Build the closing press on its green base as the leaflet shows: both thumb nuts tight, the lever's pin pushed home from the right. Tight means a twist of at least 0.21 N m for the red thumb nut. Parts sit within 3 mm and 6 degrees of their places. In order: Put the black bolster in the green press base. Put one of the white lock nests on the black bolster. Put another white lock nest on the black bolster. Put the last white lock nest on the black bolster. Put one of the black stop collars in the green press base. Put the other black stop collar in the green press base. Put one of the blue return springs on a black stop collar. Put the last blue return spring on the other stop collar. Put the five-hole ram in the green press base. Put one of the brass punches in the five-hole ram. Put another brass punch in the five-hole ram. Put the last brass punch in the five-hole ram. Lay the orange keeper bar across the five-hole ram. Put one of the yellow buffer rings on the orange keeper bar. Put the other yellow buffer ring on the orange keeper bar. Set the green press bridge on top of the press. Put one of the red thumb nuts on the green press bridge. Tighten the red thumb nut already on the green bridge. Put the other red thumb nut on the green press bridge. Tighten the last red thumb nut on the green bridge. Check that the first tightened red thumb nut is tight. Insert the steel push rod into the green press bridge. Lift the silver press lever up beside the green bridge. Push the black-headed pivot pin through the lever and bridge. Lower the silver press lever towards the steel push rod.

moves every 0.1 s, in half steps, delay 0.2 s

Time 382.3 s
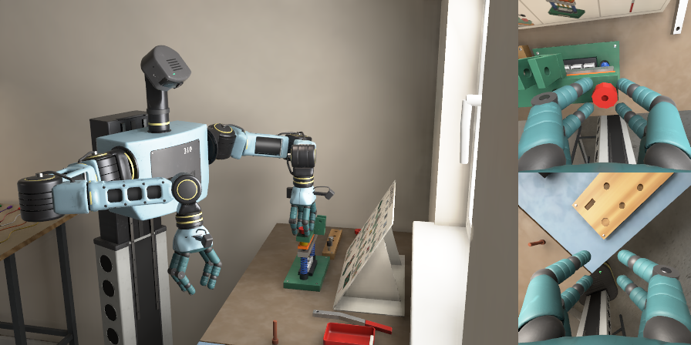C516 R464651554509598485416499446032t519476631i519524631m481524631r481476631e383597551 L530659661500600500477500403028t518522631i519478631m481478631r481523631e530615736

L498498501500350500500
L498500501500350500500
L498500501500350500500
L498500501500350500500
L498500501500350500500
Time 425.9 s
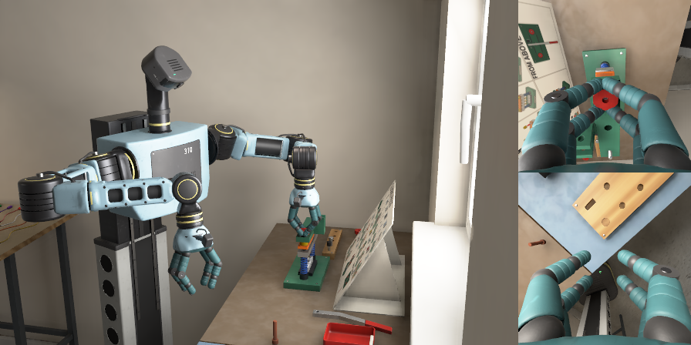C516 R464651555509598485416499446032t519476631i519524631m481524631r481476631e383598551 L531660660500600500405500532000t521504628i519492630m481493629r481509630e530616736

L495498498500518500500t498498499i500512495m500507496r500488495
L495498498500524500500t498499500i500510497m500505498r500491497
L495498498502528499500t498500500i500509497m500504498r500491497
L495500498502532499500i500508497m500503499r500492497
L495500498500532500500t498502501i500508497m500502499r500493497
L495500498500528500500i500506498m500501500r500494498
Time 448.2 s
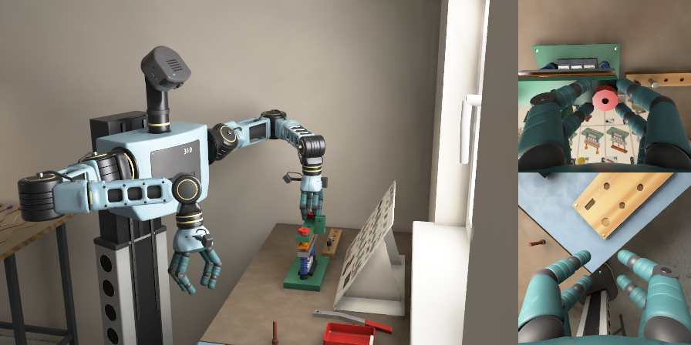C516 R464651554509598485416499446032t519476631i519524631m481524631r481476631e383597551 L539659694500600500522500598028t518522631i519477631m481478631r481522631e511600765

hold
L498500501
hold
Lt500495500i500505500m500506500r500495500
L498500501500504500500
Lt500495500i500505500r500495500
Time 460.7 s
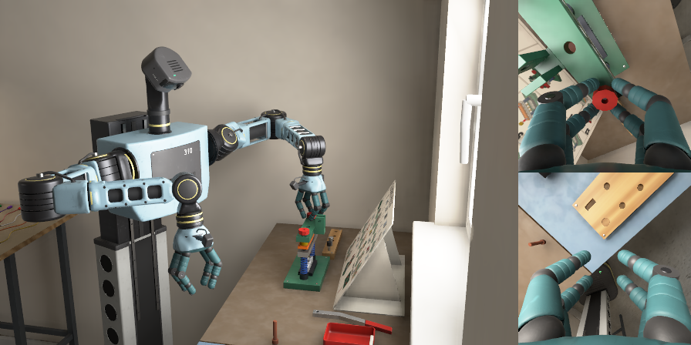C516 R464651555509598485416499446032t519476631i519524631m481524631r481476631e383598551 L539660694500600500432500573018t519518631i519483631m481483630r481517631e511600765

L500500500500362500500m500499500r500501500
L498500501500354500500i500501500m500502500r500499500
L498498501502350499500
L498498501502350499500
L498498501499350498500
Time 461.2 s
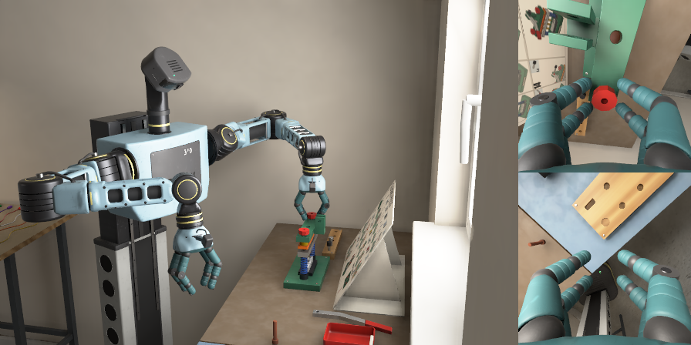C516 R464651554509598485416499446032t519476631i519524631m481524631r481476631e383598551 L539660694500600500400500497029t518523631i519477631m481477631r481523631e511600765

L498500501499350498500
L498500501500350500500
L496500502500350500500
L496500502500350500500
L498500501500350500500
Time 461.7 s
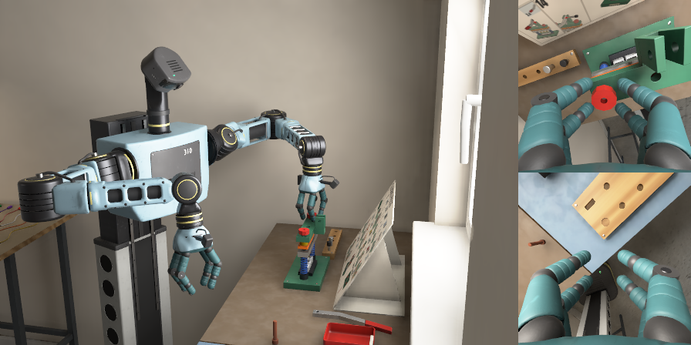C516 R464651554509598485416499446032t519476631i519524631m481524631r481476631e383598551 L539660694500600500453500412028t518522631i519478631m481478631r481522631e511600765

L498498501500350500500
L498498501500350500500
L498498501502350499500
L498498501502348499500
L498500501500348500500
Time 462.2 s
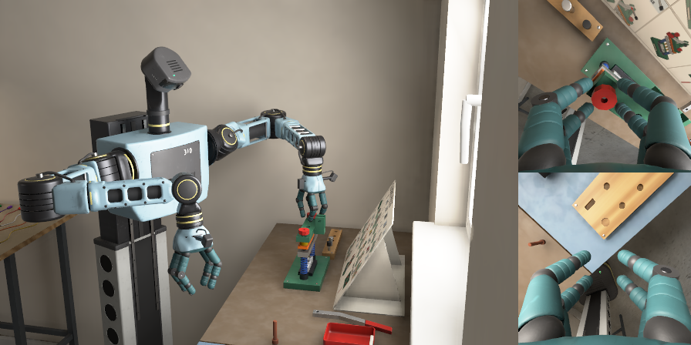C516 R464651554509598485416499446032t519476631i519524631m481524631r481476631e383598551 L539660694500600500553500415028t518522631i519478631m481478631r481522631e511600765

L498500501500350500500
L498500501500350500500
L498498501500350500500
L498498501500350500500
L498500501500350500500
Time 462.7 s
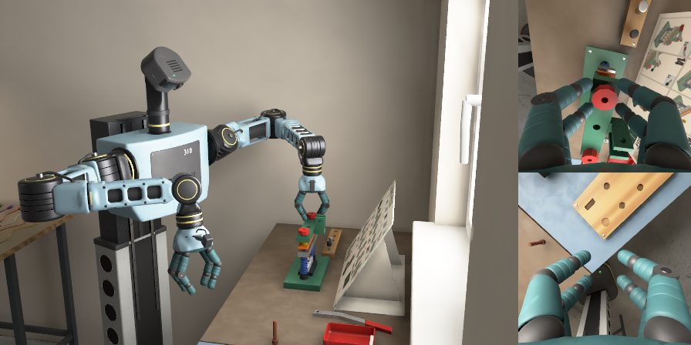C516 R464651554509598485416499446032t519476631i519524631m481524631r481476631e383598551 L539660694500600500599500515028t518522631i519478631m481478631r481522631e511599765

L496500502500350500500
L496500502500350500500
L498498501500358500500
L498498501500396500500
hold
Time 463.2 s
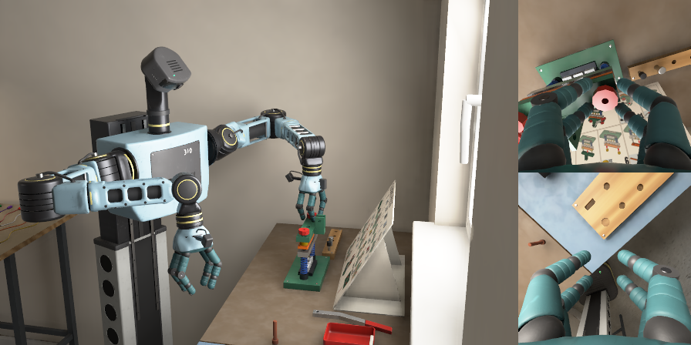C516 R464651554509598485416499446032t519476631i519524631m481524631r481476631e383598551 L539660694500600500545500589028t518522631i519478631m481478631r481522631e511599765

hold
L498500501500492500500
hold
hold
hold
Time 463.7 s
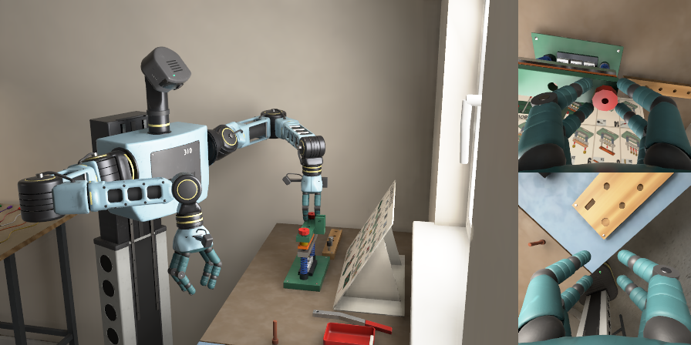C516 R464651554509598485416499446032t519476631i519524631m481524631r481476631e383598551 L539660694500600500512500599028t518522631i519478631m481478631r481522631e511599765

L498498501500502500500t500496500i500505500m500505500r500495500
L498498501500504500500
L498498501500506500500t500496500i500505500
L498498501500512500500t500496500i500505500m500505500r500495500
L498498501500548500500t500496500i500505500m500505500r500495500
L498500501500586500500t500496500i500505500m500505500e501504502
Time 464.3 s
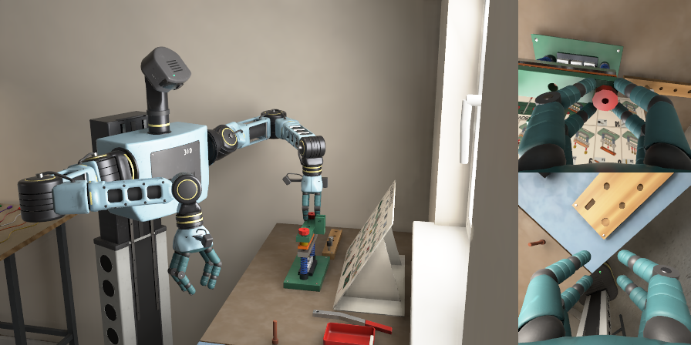C516 R464651554509598485416499446032t519476631i519524631m481524631r481476631e383598551 L539660694500600500514500599020t518518631i519482631m481482631r481518631e511600765

L498500501500618500500t500496500i500505500m500505500r500495500
L498500501498632501500t500496500m500504500
L496500502500636500500t500496498i500507497m500507497r500493497
L498498501500638500500t500492496i500516492m500514493r500484492
L498498501500638500500t500488494i500523488m500520489r500478488
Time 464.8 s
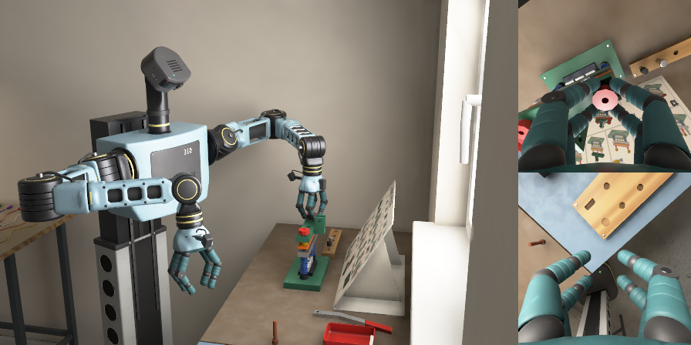C516 R464651554509598485416499446032t519476631i519524631m481524631r481476631e383598551 L539660694500600500572500570010t519513631i519487632m481488631r481514632e511600765

L498498501500638500500i500520489
L498496501499638498500i500520490r500481491
L498496501499638498500t499490496
L498496501500640500500
L498496501500640500500
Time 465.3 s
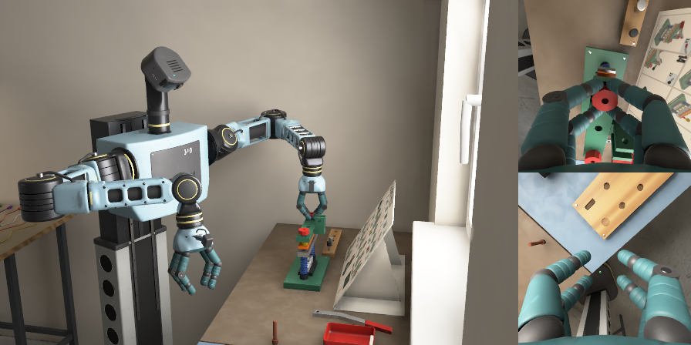C516 R464651555509598485416499446032t519476631i519524631m481524631r481476631e383598551 L539660694500600500598500481003t519510629i519491630m481492629r481509629e511600765

L497496499500640500500
L497496499500638500500
L497496499500638500500
L497496499498638501500
L497496499498640501500
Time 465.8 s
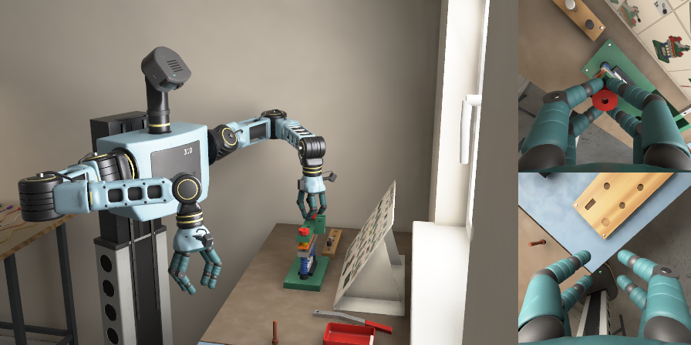C516 R464651555509598485416499446032t519476631i519524631m481524631r481476631e383598551 L539660694500600501539501408002t519509629i519491630m481492629r481509630e511600765

L497496499500640500500
L497496499500640500500
L497496499500638500500
L497496499500638500500
L497496499500638500500e503508501
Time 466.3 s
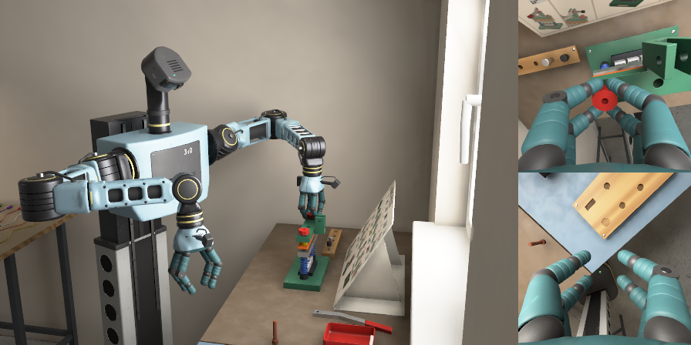C516 R464651555509598485416499446032t519476631i519524631m481524631r481476631e383598551 L539660694500600501438500421002t519509629i519491630m481492629r481509630e511600765

L497496499500638500500
L497496499500640500500
L497496499500640500500
L497496499500640500500
L496494500500638500500
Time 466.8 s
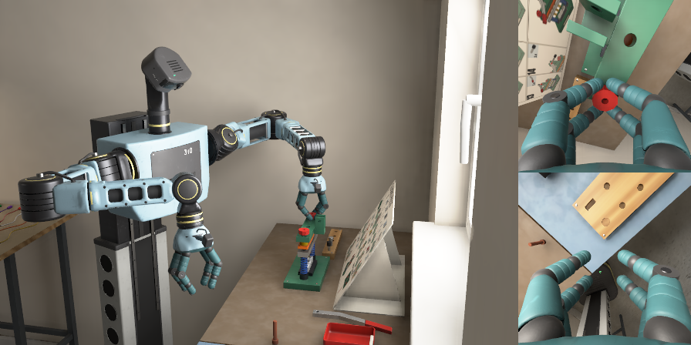C516 R464651555509598485416499446032t519476631i519524631m481524631r481476631e383598551 L540660694500600500400500497002t519509629i519491630m481492629r481509630e511600765

L496494500500632500500
L496496500500596500500
Li501520490m501517492r501482491
L496494500500522500500
Lt499492497i501518491m501515493r501484492
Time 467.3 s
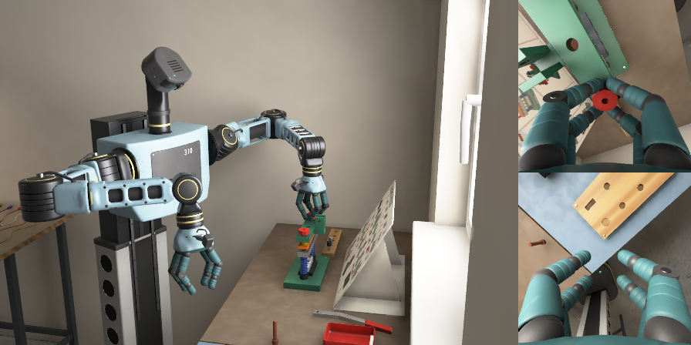C516 R464651555509598485416499446032t519476631i519524631m481524631r481476631e383598551 L540660694500600500434500575002t519509629i519491630m481492629r481509630e511600765

Lt499491496i501520489m501517491r501482490
Li501520489m501517491r501481490
L496496500i501520489m501517491r501481490
Lt499495498i501510495m501509496r501490496
L496496500500498500500t500500501i500499500m500499500r500501500
L496496500500496500500t500502500i500498500m500498500r500502500
L496496500500494500500t500504500i500497500m500496500r500504500
L497496499500472500500t500510500i500491500m500490500r500509500
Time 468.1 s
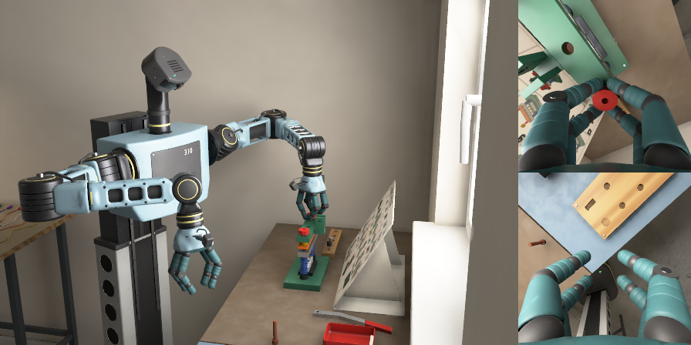C516 R464651555509598485416499446032t519476631i519524631m481524631r481476631e383598551 L540660694500600500436500577004t519510630i519490630m481491630r481510630e511600765

L497496499500432500500t499512500i500489500m500488500r500512500
L497498499500394500500t499508501i500488500m500487500r500512500
L496500502500368500500i500494501m500495501r500507501
L498500501500356500500t500500501i500499501r500501501
L499500503500352500500i500501500
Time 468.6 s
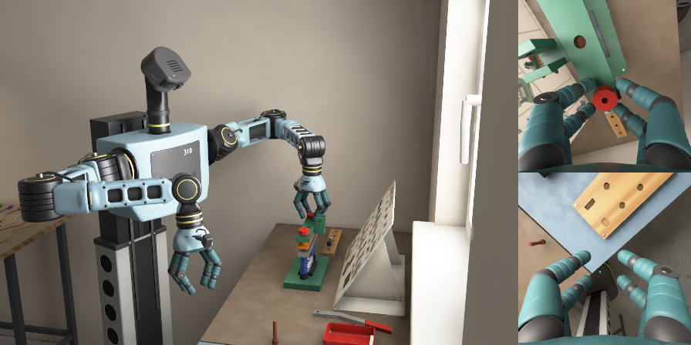C516 R464651554509598485416499446032t519476631i519524631m481524631r481476631e383598551 L539660694500600500416500554027t519522630i519479631m481479630r481521630e511600765

L498500501500350500500m500501500
L496498502500350500500
L496498502500350500500
L498498501500350500500
L498498501500350500500
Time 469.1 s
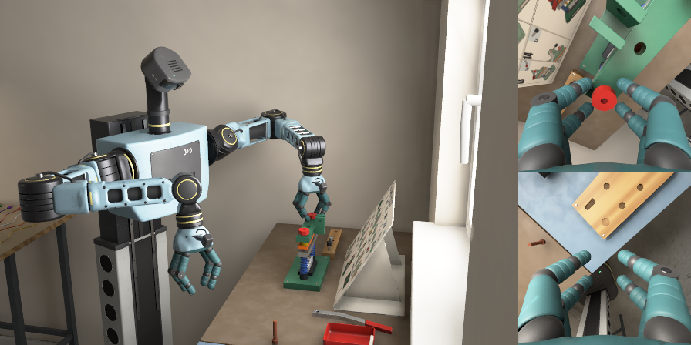C516 R464651554509598485416499446032t519476631i519524631m481524631r481476631e383598551 L539660694500600500410500456028t519522631i519478631m481478631r481522631e511600765

L498500501500350500500
L498500501502350499500
L498498501502350499500
L498498501500350500500
L498498501500350500500
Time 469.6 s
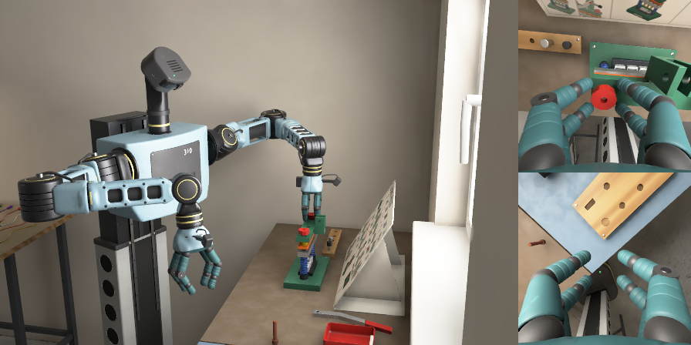C516 R464651554509598485416499446032t519476631i519524631m481524631r481476631e383598551 L539660694499600500494500400028t519522631i519478631m481478631r481522631e511600765

L498500501500350500500
L498500501500350500500
L498500501500350500500
L498500501500350500500
L498498501500350500500
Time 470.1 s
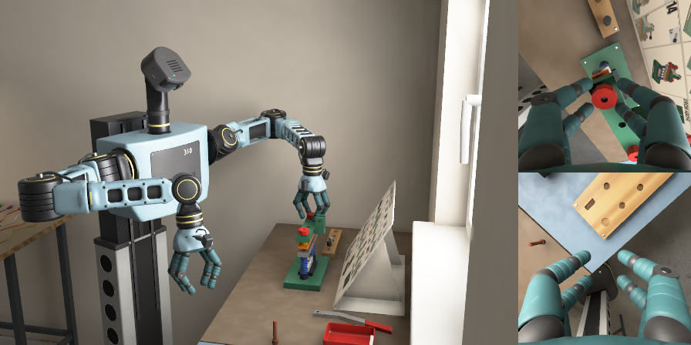C516 R464651554509598485416499446032t519476631i519524631m481524631r481476631e383598551 L539660694500600500583500445028t519522631i519478631m481478631r481522631e511600765

L498498501500350500500
L498498501500348500500e504512500
L498500501500348500500
L498500501500350500500
L496500502500350500500
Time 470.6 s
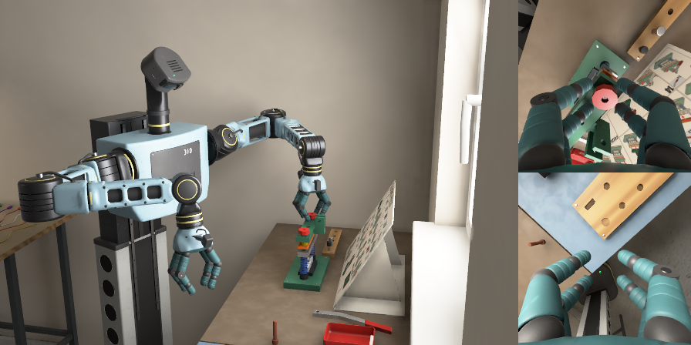C516 R464651554509598485416499446032t519476631i519524631m481524631r481476631e383598551 L539660694500600500589500545028t519522631i519478631m481478631r481522631e511599765

L496500502500376500500
L498498501500420500500
L498498501
hold
hold
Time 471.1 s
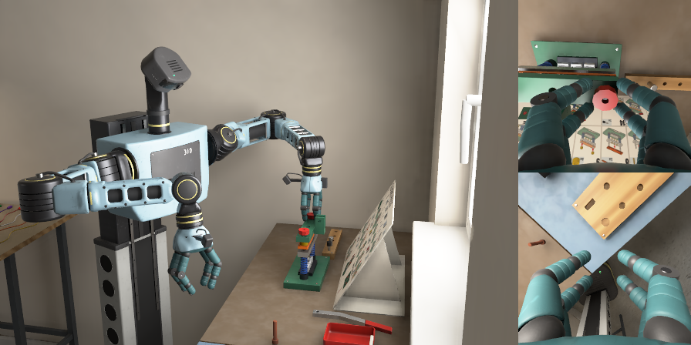C516 R464651554509598485416499446032t519476631i519524631m481524631r481476631e383598551 L539660694501600500518500598028t519522631i519478631m481478631r481522631e511600765

hold
hold
Lt500495500i500504500m500505500r500494500
L498500501500504500500
Lt500495500i500504500
L498500501500512500500t500495500i500504500m500505500r500494500
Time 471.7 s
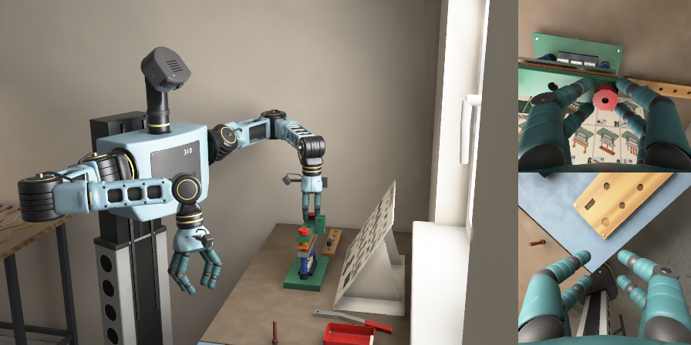C516 R464651554509598485416499446032t519476631i519524631m481524631r481476631e383598551 L539660694500600500512500599024t519520631i519479631m481479631r481520631e511600765

L498498501500548500500t500495500i500504500m500505500r500494500
L498498501500588500500t500495500i500504500r500494500
L498498501500618500500t500495500i500504500m500505500r500499500
L498498501500630500500t499500500i500504500m500504500
L498498501500636500500t500502500i500504500
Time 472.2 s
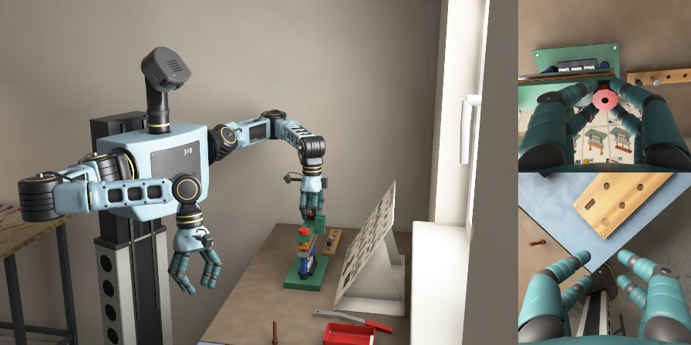C516 R464651555509598485416499446032t519476631i519524631m481524631r481476631e383598551 L539660694500600500549500587010t519512631i519485631m481487631r481513632e511600765

L498500501500638500500t500497499i500503499m500504499r500493498
L498500501500638500500t500491497i500510496m500511495r500485494
L498498501500638500500t500486494i500517492m500518491r500478490
L497498499500640500500m500518491
L497498499500640500500t499490496i500514494m500515493r500483492
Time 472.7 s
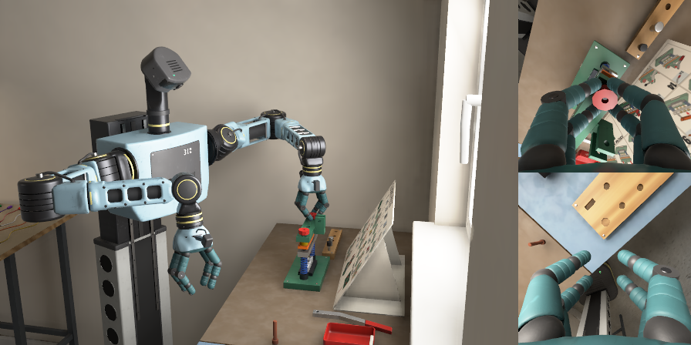C516 R464651554509598485416499446032t519476631i519524631m481524631r481476631e383598551 L539660694500600500598500520004t519510631i519489630m481489631r481511631e511600765

L497496499499640498500t499492497i500512494m500513494r500485493
L497496499499638498500t499493497i500511495m500512495r500487494
L497496499500638500500t499494497i500510495m500511495r500488494
L497498499500638500500t499495498i500508496m500509496r500489495
L497498499500640500500r500490496
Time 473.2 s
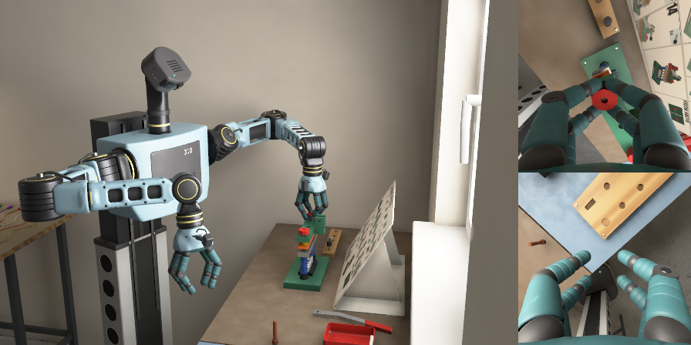C516 R464651555509598485416499446032t519476631i519524631m481524631r481476631e383598551 L540660694500600500564500423002t520508630i519489630m481490630r481510631e511600765

L496496500500640500500t499496498i500507497m500508496
L496496502500640500500i500508497m500509496
L498498501500638500500
L498496501498638501500
L498496501498638501500t499494497i500510496m500511495r500488494
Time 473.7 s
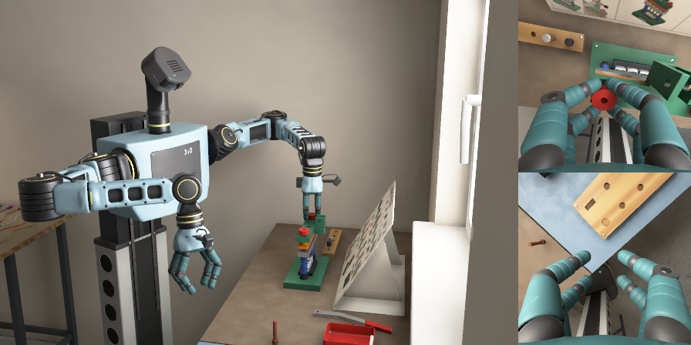C516 R464651554509598485416499446032t519476631i519524631m481524631r481476631e383598551 L539660694500600501482501402003t519508630i519489630m481489630r481510631e511601765

L498496501500638500500
L497496499500640500500m500512495r500487494
L497496499500640500500t499493497i500511495
L497496499500640500500m500513494r500486494
L498496501498638501500i500512495
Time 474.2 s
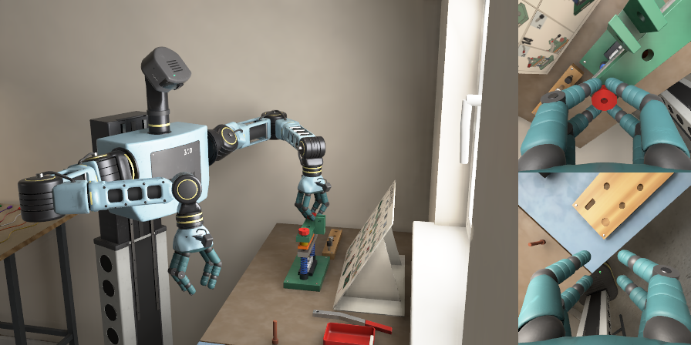C516 R464651555509598485416499446032t519476631i519524631m481524631r481476631e383598551 L539660694500600501409500459003t519508630i519489630m481489630r481510631e511601765

L497496499500638500500
L497496499500638500500
L497496499500632500500i500511495
L497496499500596500500
L497496499500554500500
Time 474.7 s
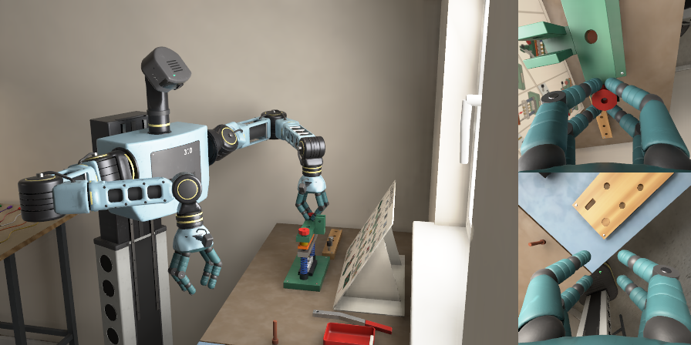C516 R464651555509598485416499446032t519476631i519524631m481524631r481476631e383598551 L539660694500600500415500552002t519508630i519489630m481490630r481510631e511600765

hold
L497496499500508500500
Li500510496m500511495r500487494
hold
hold
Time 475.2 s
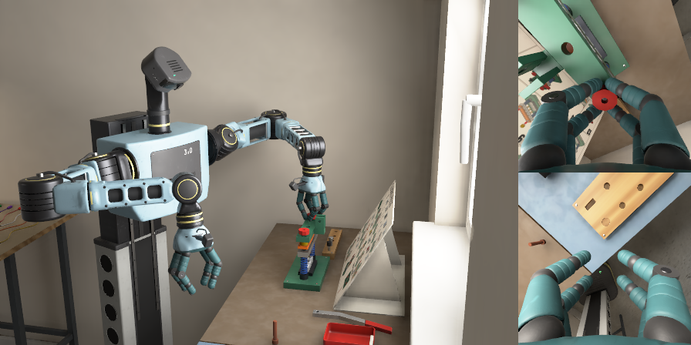C516 R464651555509598485416499446032t519476631i519524631m481524631r481476631e383598551 L539660694500600500436500577002t519508630i519489630m481490630r481510631e511600765

L497496499500498500500t499495498i500508497m500509496r500489495
L497496499500496500500t499503500i500500499m500501499r500498498
L497496499500494500500t499511501i500492501m500491501r500508500
L497496499500486500500t499513501i500489501m500488501r500511500
L496496500500452500500t500512501i500488501m500488501r500511500
L496498502500412500500i500493501r500509500
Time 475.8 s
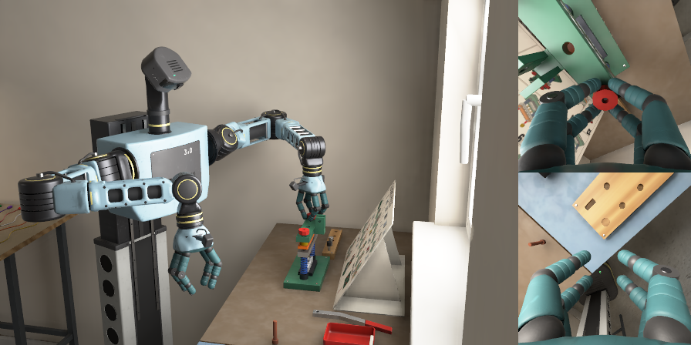C516 R464651555509598485416499446032t519476631i519524631m481524631r481476631e383598551 L540660694500600500435500576011t519514630i519486630m481487630r481514631e511600765

L496500502500380500500t500502500i500497500m500497500r500503500
L499500503500362500500
L498500501500354500500t500499500m500501500r500499500
L498498501500350500500
L498498501499350498500
